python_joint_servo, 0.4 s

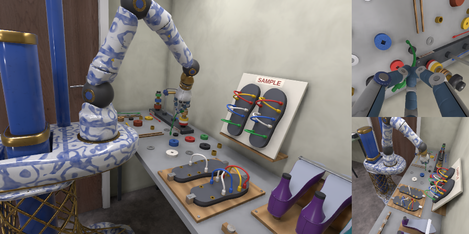R joints 46 18 44 120 20 43 -67, 458 61 189, 11 44 -89, 63 66 40, 0, tips 0 -5 148, 2 4 147, -7 6 148. Torso joints 534. Base. Camera -59 -765 451, 50 82 -29, 86 -49 9
arm.servo_j([0.798, 0.317, 0.764, 2.099, 0.354, 0.755, -1.178])
arm.gripper.move(0.000)
arm.move_thumb(0.000, -0.005, 0.148)
arm.move_index(0.002, 0.004, 0.147)
arm.move_middle(-0.007, 0.006, 0.148)
torso.move(0.534)
base.move(0.000, 0.000, 0.000)

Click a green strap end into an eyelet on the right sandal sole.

arm.servo_j([0.780, 0.206, 0.786, 2.160, 0.184, 0.804, -1.340])
arm.gripper.move(0.061)
arm.move_thumb(0.000, 0.032, 0.116)
arm.move_index(-0.036, -0.021, 0.099)
arm.move_middle(0.035, -0.020, 0.098)
